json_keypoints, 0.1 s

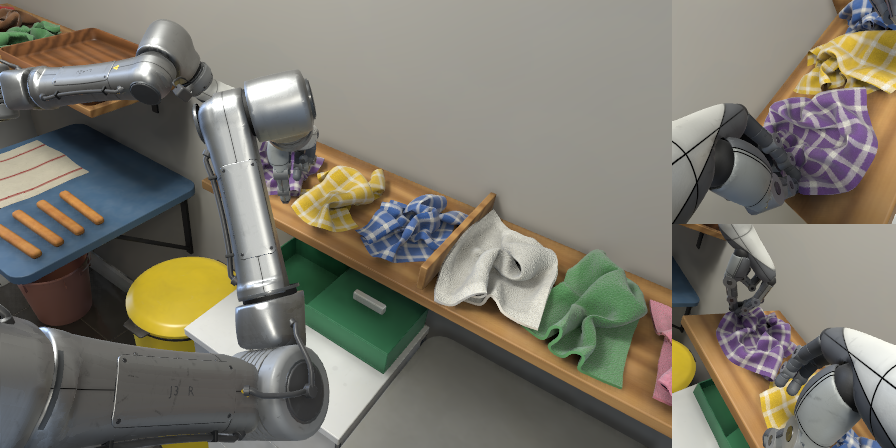R 641 -46 1170, 7 5 -100, 82 57 9, 45, tips 14 20 134, 25 81 135, 7 81 135, -11 43 71. L 705 161 1123, 3 -1 -100, -92 39 -3, 0, tips 18 -47 133, 26 -57 135, 6 -55 134, -11 -46 61. Base. Camera 137 -571 1637, 62 51 -60, 67 -74 7
{"right": {"points": [632.6, -52.4, 1290.0, 615.0, -64.8, 1167.6, 667.8, -28.0, 1173.3], "thumb": [13.6, 20.4, 133.8], "index": [25.4, 81.2, 135.1], "middle": [6.8, 81.2, 134.9], "ring": [-10.8, 43.3, 70.9]}, "left": {"points": [702.1, 161.9, 1243.0, 696.2, 164.6, 1122.8, 714.7, 156.9, 1123.4], "thumb": [18.0, -46.7, 132.9], "index": [26.1, -56.8, 135.0], "middle": [6.4, -55.2, 133.8], "ring": [-10.9, -46.3, 60.5]}, "base": [0.0, 0.0, 0.000]}

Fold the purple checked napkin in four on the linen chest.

{"right": {"points": [632.6, -52.3, 1290.0, 614.9, -64.6, 1167.6, 667.7, -28.0, 1173.3], "thumb": [13.5, 21.2, 134.4], "index": [25.4, 81.3, 135.1], "middle": [6.7, 81.5, 134.8], "ring": [-10.9, 43.9, 70.3]}, "left": {"points": [700.3, 169.3, 1249.9, 694.9, 171.5, 1129.6, 713.3, 163.8, 1130.3], "thumb": [19.0, -63.4, 125.9], "index": [22.9, -47.9, 131.0], "middle": [5.8, -48.2, 130.1], "ring": [-10.9, -45.8, 60.5]}, "base": [0.1, 0.2, 0.000]}
